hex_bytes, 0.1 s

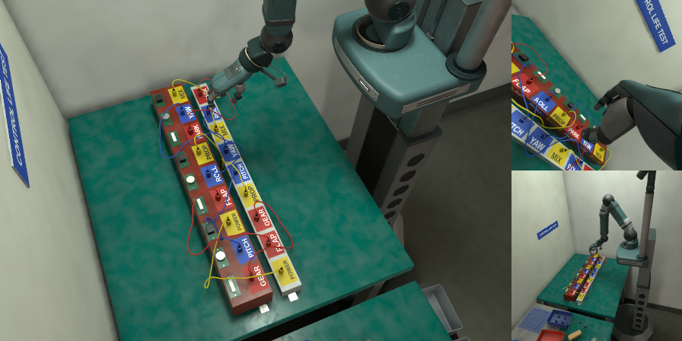R -83 949 845, -15 98 13, -93 -10 -36, 28, tips 15 17 124, 15 77 125, 6 43 75. Base. Camera 1226, 0 83 55, 100 0 0

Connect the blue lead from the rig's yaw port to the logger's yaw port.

7FE8027F6800800800B62800800800800800800800800800800800800
